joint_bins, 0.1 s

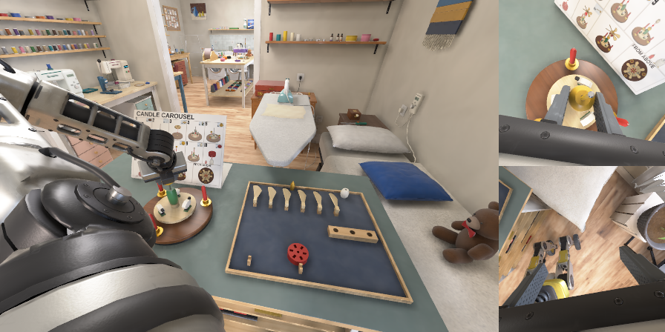R joints 161 65 -120 108 128 -115 44, 300 -320 454, 0 0 -100, 0 -100 0, 110. L joints 38 123 -75 125 -129 54 111, 213 604 164, 12 56 -82, 98 -20 0, 37. Torso joints 417. Base. Head 50 34. Camera 97 68 539, 53 63 -56, 77 -64 0

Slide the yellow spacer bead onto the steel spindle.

128 128 128 128 128 128 128 255 128 124 124 126 123 127 132 62 128 128 128 128 128 128
